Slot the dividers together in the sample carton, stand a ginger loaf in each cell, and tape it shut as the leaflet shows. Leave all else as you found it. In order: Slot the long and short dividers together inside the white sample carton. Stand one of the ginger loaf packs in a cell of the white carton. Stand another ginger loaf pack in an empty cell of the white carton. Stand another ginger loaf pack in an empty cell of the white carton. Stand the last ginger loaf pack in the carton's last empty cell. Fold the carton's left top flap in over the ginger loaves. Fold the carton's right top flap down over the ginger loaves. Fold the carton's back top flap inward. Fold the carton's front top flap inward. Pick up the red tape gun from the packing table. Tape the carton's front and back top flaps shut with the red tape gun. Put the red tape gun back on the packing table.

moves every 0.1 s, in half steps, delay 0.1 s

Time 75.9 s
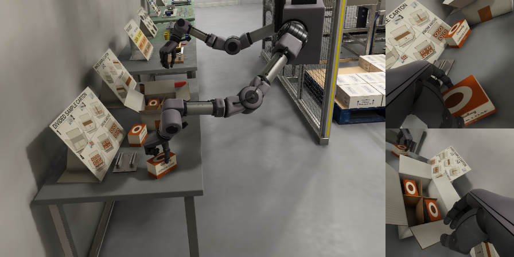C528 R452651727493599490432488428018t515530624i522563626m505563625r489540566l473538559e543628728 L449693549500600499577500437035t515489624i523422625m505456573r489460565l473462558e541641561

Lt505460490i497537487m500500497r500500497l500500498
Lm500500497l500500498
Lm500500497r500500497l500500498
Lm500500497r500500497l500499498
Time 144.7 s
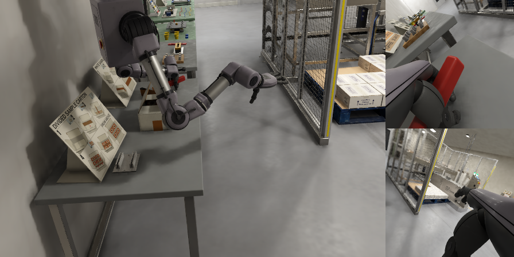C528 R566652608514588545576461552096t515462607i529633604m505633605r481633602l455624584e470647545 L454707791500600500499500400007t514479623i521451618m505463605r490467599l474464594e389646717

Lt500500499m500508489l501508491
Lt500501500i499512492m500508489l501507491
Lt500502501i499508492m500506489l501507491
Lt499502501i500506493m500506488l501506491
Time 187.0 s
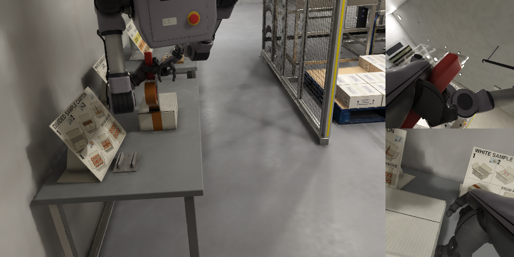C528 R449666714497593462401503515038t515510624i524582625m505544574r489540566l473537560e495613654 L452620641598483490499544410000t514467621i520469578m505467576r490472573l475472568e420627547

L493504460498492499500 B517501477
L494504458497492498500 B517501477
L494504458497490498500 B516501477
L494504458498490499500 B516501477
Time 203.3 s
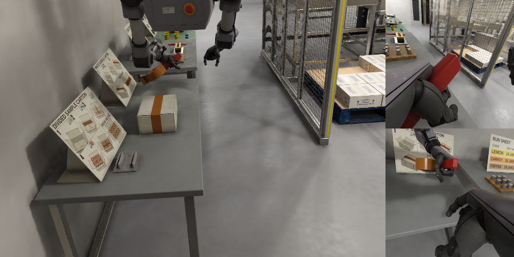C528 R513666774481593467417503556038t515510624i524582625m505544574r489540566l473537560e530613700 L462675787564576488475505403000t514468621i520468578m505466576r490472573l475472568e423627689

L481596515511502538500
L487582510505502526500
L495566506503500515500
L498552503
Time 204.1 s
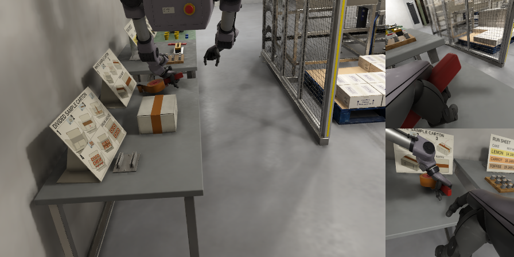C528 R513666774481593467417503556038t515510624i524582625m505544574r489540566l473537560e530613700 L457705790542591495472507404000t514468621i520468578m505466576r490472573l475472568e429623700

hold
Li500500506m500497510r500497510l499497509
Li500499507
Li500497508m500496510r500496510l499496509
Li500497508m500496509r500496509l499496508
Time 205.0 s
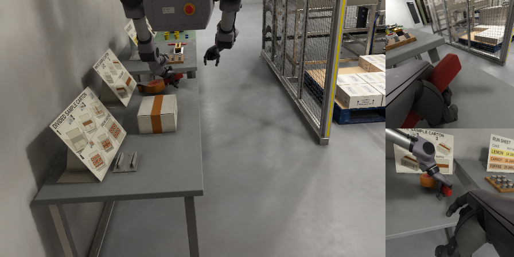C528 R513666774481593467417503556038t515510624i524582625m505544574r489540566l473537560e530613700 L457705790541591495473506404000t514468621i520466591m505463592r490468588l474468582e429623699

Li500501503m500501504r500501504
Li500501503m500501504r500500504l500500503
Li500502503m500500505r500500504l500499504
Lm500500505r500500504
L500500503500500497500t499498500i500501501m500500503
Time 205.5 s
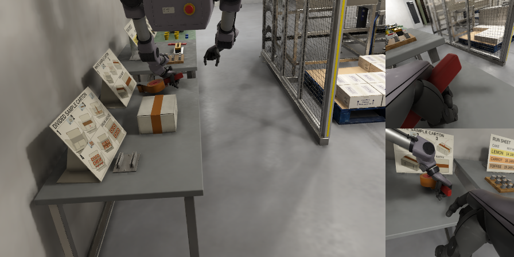C528 R513666774481593467417503556038t515510624i524582625m505544574r489540566l473537560e530613700 L457705790541591495473506404000t514469621i520469596m505465599r490469595l475468587e429623699

Lt500499500i500500499m500500499r500500499l500500499
Lt500499500i500499499m500500497r500500497l500500498
Lt500500499m500499497r500499498
Lt499500500i500498500
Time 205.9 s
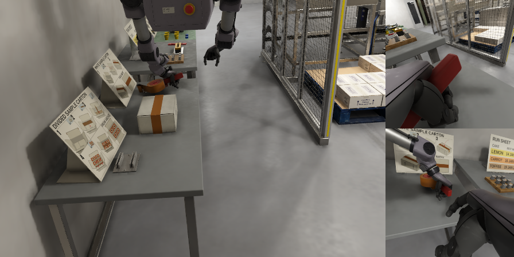C528 R513666774481593467417503556038t515510624i524582625m505544574r489540566l473537560e530613700 L457705790541591495473507404000t514470622i520469596m505465598r490469595l475468587e429623700

Lt499500500m500498500r500498500l500499500
Lt500507502i501487514m500489511r499489511l498492510
Lt501517503i502470524m500479519r498478518l496478519
Lt501522502i504453526m500473520r497465522l494470520
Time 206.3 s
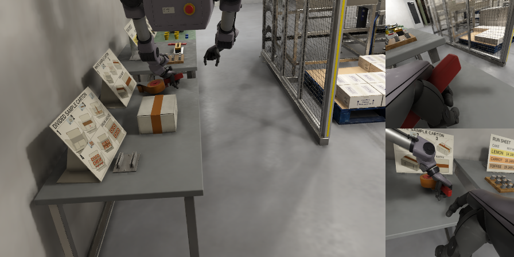C528 R513666774481593467417503556038t515510624i524582625m505544574r489540566l473537560e530613700 L457705790541591495473507404001t514476623i520461604m505458604r490463601l474463592e429623700

Lt501519501i504453516m500475515l493467513
Lt501506500i502473506m500481508r498477508l495476505
Lt500498500i500496501m500485506r499485504l497488501
Lt500495500i499507500m500490503l498491500
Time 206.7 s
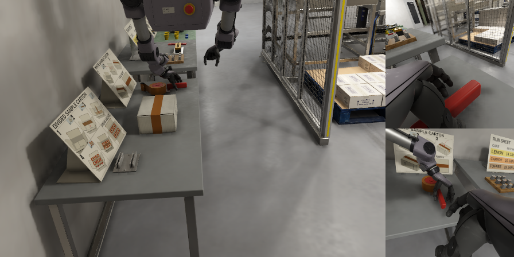C528 R513666774481593467417503556038t515510624i524582625m505544574r489540566l473537560e530613700 L457705790542591495473507404059t515494625i524412626m505428623r487428620l466426610e429623700

Lt500496500i499507500m500494502r500494501
Lt500496500m500497500
hold
Lt500497500l500499500
hold
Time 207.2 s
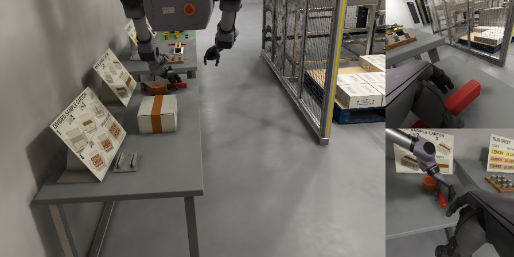C528 R513666774481593467417503556038t515510624i524582625m505544574r489540566l473537560e530613700 L457705790542591494473507404053t515487625i523420626m505420625r486420622l465419610e429623700

hold
hold
L500500500
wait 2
L492480501
L480458503
L472440504t499498500
L469434504
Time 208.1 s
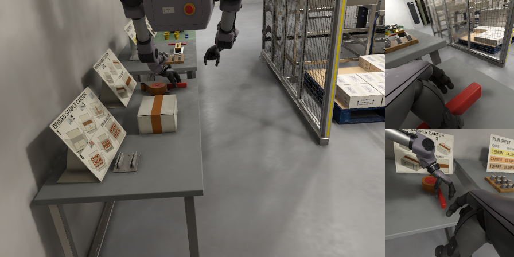C528 R513666774481593467417503556038t515510624i524582625m505544574r489540566l473537560e530613700 L455700790542591495473507404052t515487625i523420626m505420625r486420622l465419610e428624697

L480458503
Lt501500500
L500500500t501501500
hold
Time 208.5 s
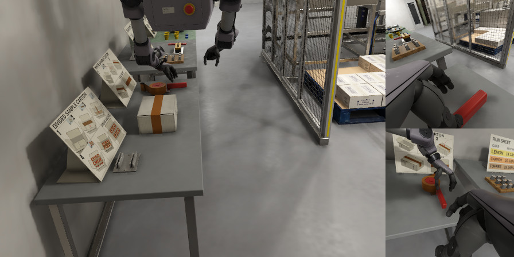C528 R513666774481593467417503556038t515510624i524582625m505544574r489540566l473537560e530613700 L451691791541591495473507404051t514486625i523420626m505420625r486420622l465419610e425626693

hold
hold
L506456472
L512412444
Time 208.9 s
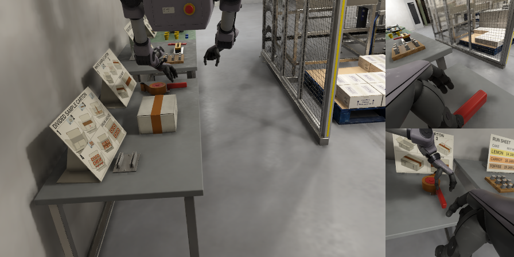C528 R513666774481593467417503556038t515510624i524582625m505544574r489540566l473537560e530613700 L451690790542591494473506404052t515487625i523420626m505420625r486420622l465419610e424626694

L513398427
L511406436
L508440463
L504478485
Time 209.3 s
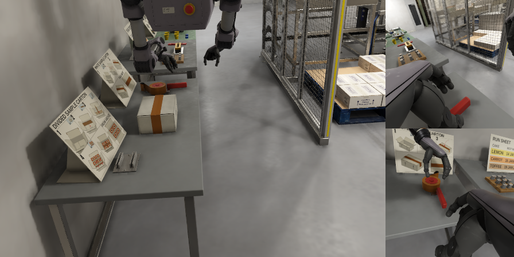C528 R513666774481592467417503556038t515510624i524582625m505544574r489540566l473537560e530613700 L453669777541591495473507404052t515487625i523420626m505420625r486420622l465419610e425630677

hold
hold
hold
hold
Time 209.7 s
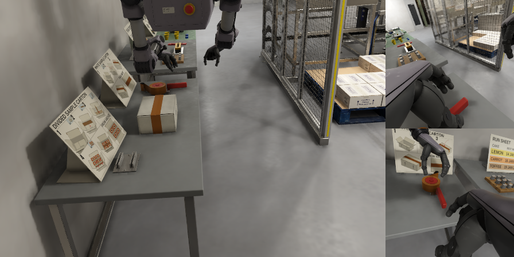C528 R513666774481593467417503556038t515510624i524582625m505544574r489540566l473537560e530613700 L453669776542591494473507404052t515487625i523420626m505420625r486420622l465419610e426631675

hold
hold
hold
hold
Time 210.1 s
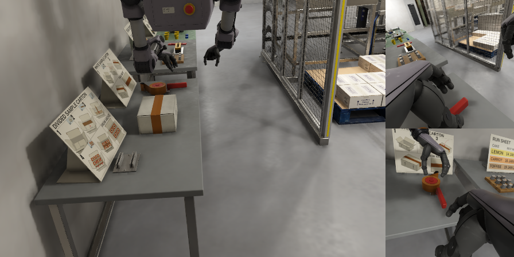C528 R513666774481593467417503556038t515510624i524582625m505544574r489540566l473537560e530613700 L453669776542591494473507404052t515487625i523420626m505420625r486420622l465419610e426631675

hold
hold
hold
hold
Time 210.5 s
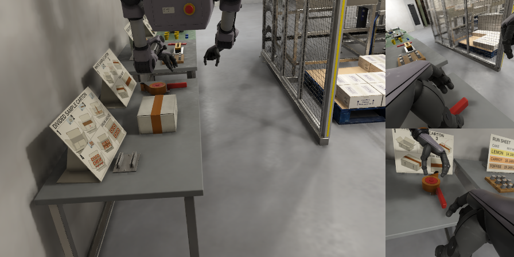C528 R513666774481593467417503556038t515510624i524582625m505544574r489540566l473537560e530613700 L453669776542591494473507404052t515487625i523420626m505420625r486420622l465419610e426631675

done
